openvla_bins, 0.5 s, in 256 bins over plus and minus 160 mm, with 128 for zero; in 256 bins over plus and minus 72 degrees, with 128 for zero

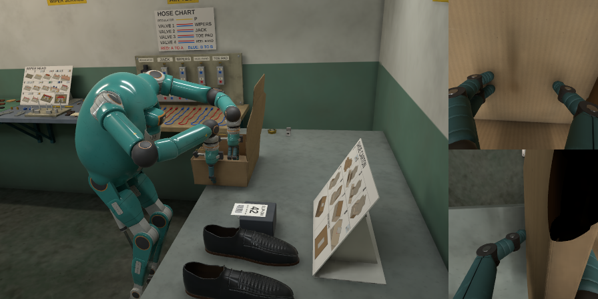R -42 129 1580, 6 91 40, 21 -40 89, 13, tips 0 -2 144, 12 28 146, -12 28 146. L 51 59 1773, 5 93 35, 22 -35 91, 92, tips 0 56 146, 12 -53 147, -12 -53 147. Base. Camera 735, -6 -93 -37

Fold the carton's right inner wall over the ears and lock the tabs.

128 126 127 132 128 128 0 128 131 127 128 125 127 128 125 127 128 128 128 128 128 128 179 128 128 128 128 128 128 128 127 128 128 128 128
